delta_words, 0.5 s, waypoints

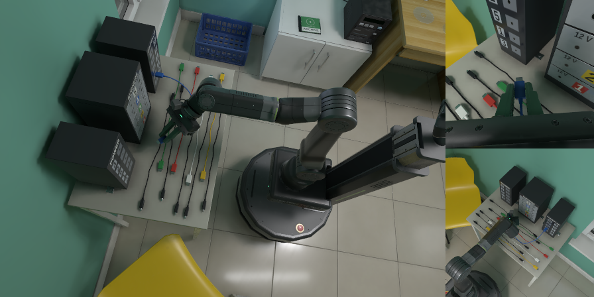R -98 868 373, -63 64 -44, -57 0 82, 17. Base. Camera 1754, 11 93 36, 99 -11 0

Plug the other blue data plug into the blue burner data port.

R left 8 up 87 away 114 cw 30 close 17 B500500500
